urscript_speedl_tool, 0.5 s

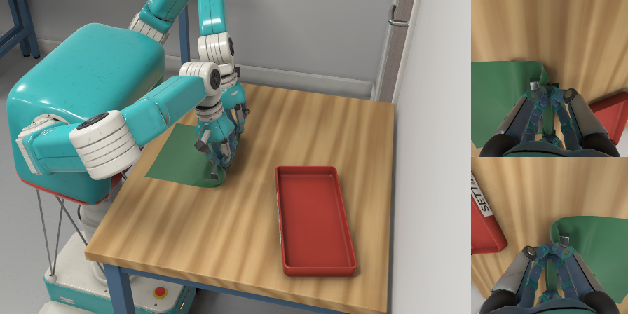R -22 805 967, 22 97 -5, -50 15 85, 2, tips 0 -6 124, 5 0 124, 0 9 123, -9 0 124. L 8 806 1092, 22 97 -5, 84 -16 52, 1, tips 0 6 124, 5 0 125, 0 -9 124, -8 0 124. Camera 856, 0 64 77, 100 -1 0

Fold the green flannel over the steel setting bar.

speedl(in_tool([0.051, 0.048, 0.016, 0.16, -0.16, 0.00]), a=5) # right
rq_move(255) # right
set_thumb([0.000, 0.000, 0.000]) # right
set_index([0.000, 0.000, 0.000]) # right
set_middle([0.000, 0.000, 0.000]) # right
set_ring([0.000, 0.000, 0.000]) # right
speedl(in_tool([0.048, -0.047, 0.017, -0.16, -0.15, 0.00]), a=5) # left
rq_move(255) # left
set_thumb([0.000, 0.000, 0.000]) # left
set_index([0.000, 0.000, 0.000]) # left
set_middle([0.000, 0.000, 0.000]) # left
set_ring([0.000, 0.000, 0.000]) # left
